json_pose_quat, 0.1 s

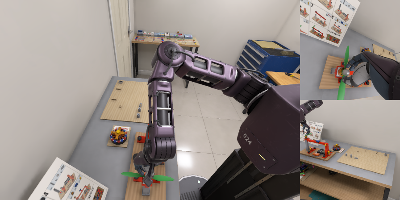R 451 -39 1084, -25 24 -94, 67 -66 -34, 24, tips 12 21 105, 20 57 106, 5 57 105, -8 33 53, -18 33 49. Base. Camera 501 153 1614, -17 -73 -66, -98 19 4
{"arm": {"position": [0.451, -0.039, 1.084], "rotation": [0.160, -0.908, -0.382, 0.068], "gripper": 0.024, "thumb": [0.012, 0.021, 0.105], "index": [0.020, 0.057, 0.106], "middle": [0.005, 0.057, 0.105], "ring": [-0.008, 0.033, 0.053], "little": [-0.018, 0.033, 0.049]}, "base": [0.000, 0.000, 0.000]}

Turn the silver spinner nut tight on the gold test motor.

{"arm": {"position": [0.451, -0.039, 1.085], "rotation": [0.140, -0.791, -0.587, 0.104], "thumb": [0.013, 0.020, 0.105], "ring": [-0.008, 0.033, 0.055], "little": [-0.018, 0.032, 0.050]}}
